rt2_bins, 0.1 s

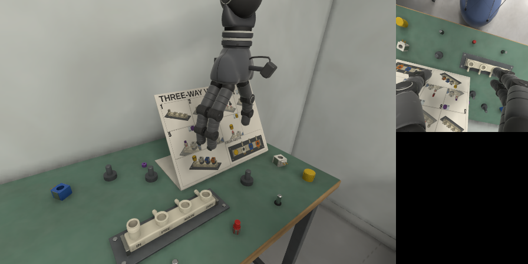R 650 -214 236, 0 1 -100, 0 100 1, 136, tips 0 -80 177, 15 78 179, -15 78 179. Base. Camera 412 152 439, 60 -66 -45, -73 -68 2

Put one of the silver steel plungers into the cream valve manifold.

0 121 121 119 128 129 128 53 128 129 128 128 125 128 128 125 128 128 128 128
